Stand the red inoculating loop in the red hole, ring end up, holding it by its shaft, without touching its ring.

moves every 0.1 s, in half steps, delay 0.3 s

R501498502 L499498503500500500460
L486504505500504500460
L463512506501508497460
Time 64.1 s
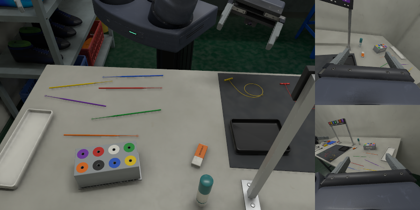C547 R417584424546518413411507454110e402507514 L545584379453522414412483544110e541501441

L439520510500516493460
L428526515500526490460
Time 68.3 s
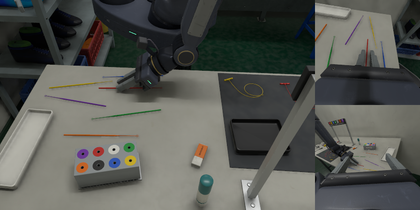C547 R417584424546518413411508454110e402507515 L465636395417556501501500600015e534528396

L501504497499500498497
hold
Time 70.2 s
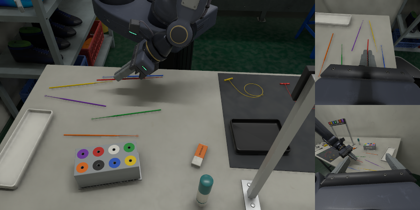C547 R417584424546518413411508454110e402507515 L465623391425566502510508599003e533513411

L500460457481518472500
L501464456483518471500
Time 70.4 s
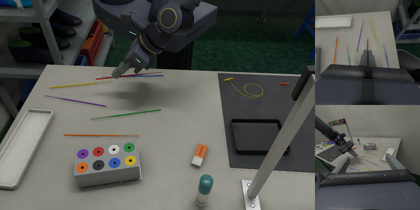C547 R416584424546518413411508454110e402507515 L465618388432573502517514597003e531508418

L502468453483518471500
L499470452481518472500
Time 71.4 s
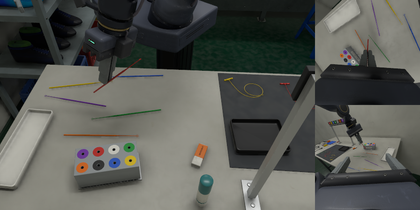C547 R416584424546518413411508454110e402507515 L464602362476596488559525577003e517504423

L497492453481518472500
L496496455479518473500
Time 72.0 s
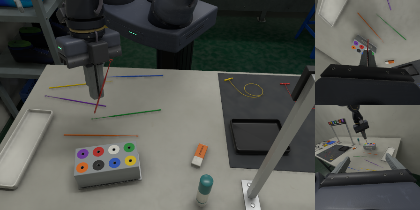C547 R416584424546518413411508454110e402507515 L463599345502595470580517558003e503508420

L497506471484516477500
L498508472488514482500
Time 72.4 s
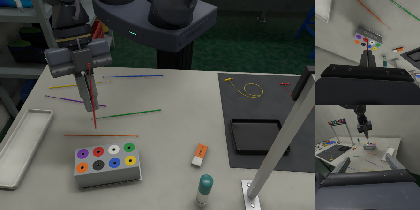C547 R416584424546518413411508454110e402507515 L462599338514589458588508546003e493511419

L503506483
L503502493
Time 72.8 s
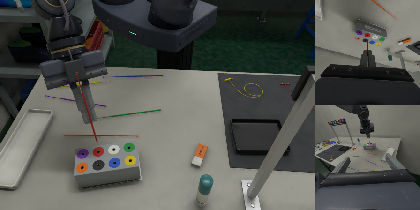C547 R416584424546518413411508454110e402507515 L462602332521583449592500538003e487514418

hold
hold
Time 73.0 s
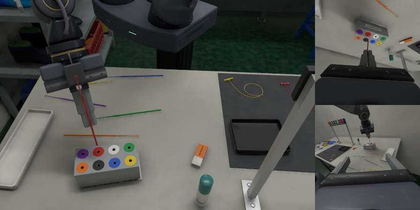C547 R416584424546518413411508454110e402507515 L462602330521583448592500538003e487515418

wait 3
L501508502502502499500
L500520500
L500526500
L498522501500502500500
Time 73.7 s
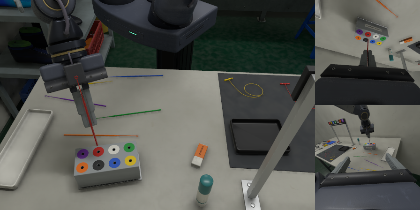C547 R416584424546518413411508454110e402507515 L462602330521583448592500538003e487515418

L499518503
L501514502
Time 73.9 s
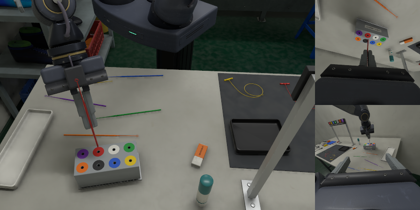C547 R416584424546518413411508454110e402507515 L462604330521583449593499537003e486516417

L501518502
L501526502
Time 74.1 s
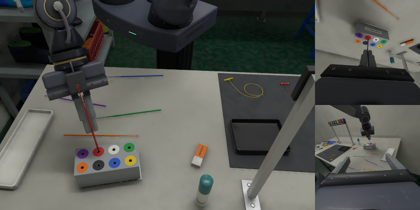C547 R416584424546518413411508454110e402507515 L462607330521583449593499537003e485517416

L501532502
L501534502
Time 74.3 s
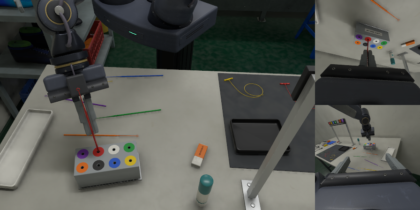C547 R416584424546518413411508454110e402507515 L462609330521583449593499536003e485517416

L502532503
L501526502
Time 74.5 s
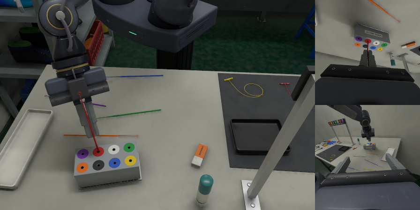C547 R416584424546518413411508454110e402507515 L461612330521583449593499537003e483518415

L501520502
L503512501
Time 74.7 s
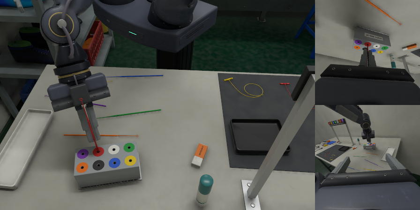C547 R416584424546518413411508454110e402507515 L461616330521583449593499536003e482520414

L503506501
L501502502
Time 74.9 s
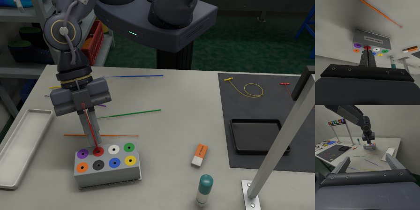C547 R416584424546518413411508454110e402507515 L462618330521583449593499537003e480521414

hold
L501500502
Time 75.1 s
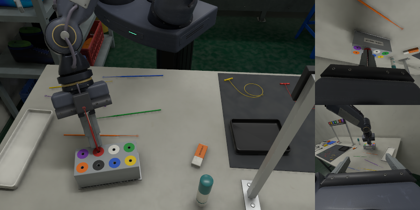C547 R416584424546518413411508454110e402507515 L462620330521583449593499536003e480522413

hold
L501500502
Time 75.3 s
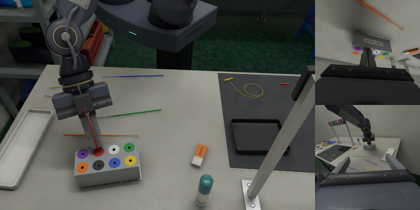C547 R416584424546518413411508454110e402507515 L462621330521583449593499537003e480522413

L501500502501500502517
hold
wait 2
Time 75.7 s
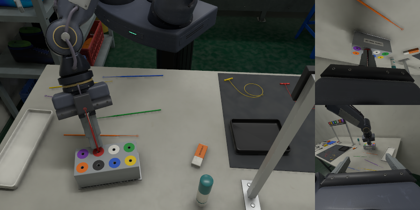C547 R416584424546518413411508454110e402507515 L462621330521583448593499537003e479522413

hold
hold
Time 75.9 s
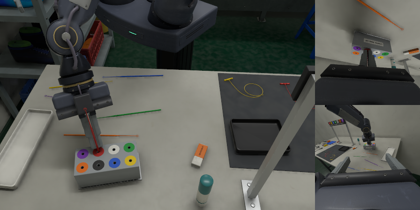C547 R416584424546518413411508454110e402507515 L462621330520583449593500537003e480522413

L499496503500500500525
L495490518
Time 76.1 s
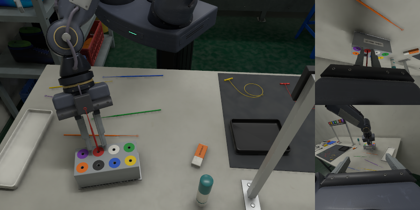C547 R416584424546518413411508454110e402507515 L462621330520584449593500536020e480522413

L488480535
L482466551
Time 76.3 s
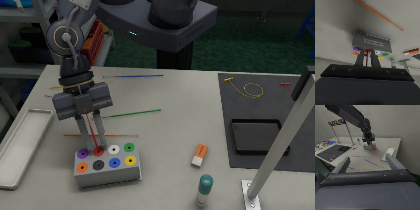C547 R416584424546518413411508454110e402507515 L462621330520584449593500536020e480522413

L477456559
L476452560
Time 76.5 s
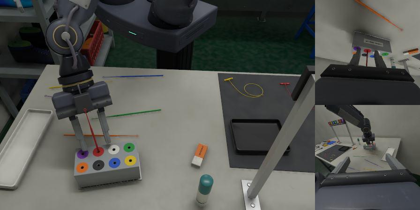C547 R416584424546518413411508454110e402507515 L461621330520584449593500537041e480522414

L479452555
L486462543
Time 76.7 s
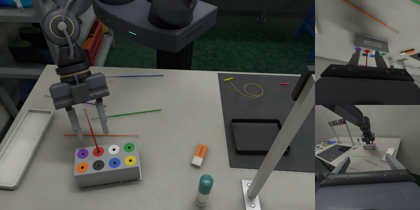C547 R416584424546518413411508454110e402507515 L459617336520584449593500536045e480518418

L488470532
L495484518
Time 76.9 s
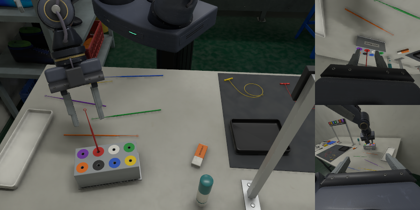C547 R416584424546518413411508454110e402507515 L456612343520584449593500536045e481515423

hold
hold
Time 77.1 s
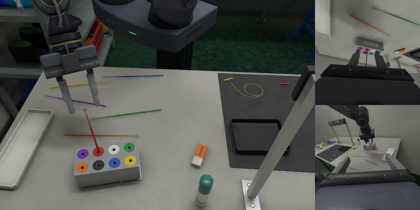C547 R416584424546518413411508454110e402507515 L454608348520583449593500536045e482512427

hold
hold
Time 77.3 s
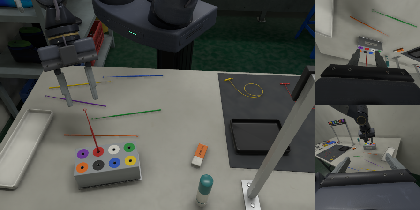C547 R416584424546518413411508454110e402507515 L454606350520584449593500536045e483511428

hold
hold
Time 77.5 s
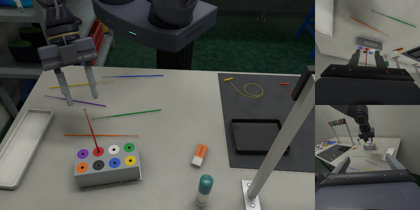C547 R416584424546518413411508454110e402507515 L454606350520584449593500536045e483511428

hold
hold
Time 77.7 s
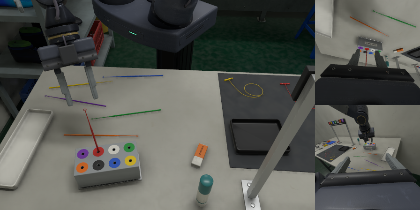C547 R416584424546518413411508454110e402507515 L454606350520584449593500536045e483511428

hold
hold
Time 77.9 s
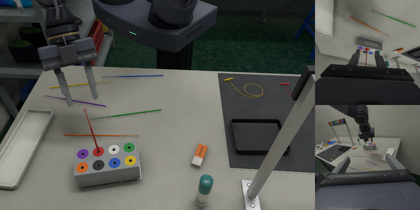C547 R416584424546518413411508454110e402507515 L454606350520584449593500536045e483511428

hold
hold
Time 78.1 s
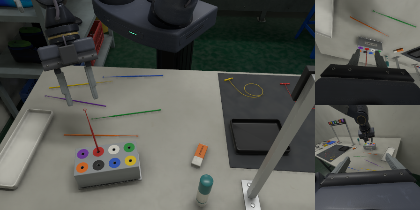C547 R416584424546518413411508454110e402507515 L454606350520584449593500536045e483511428

done
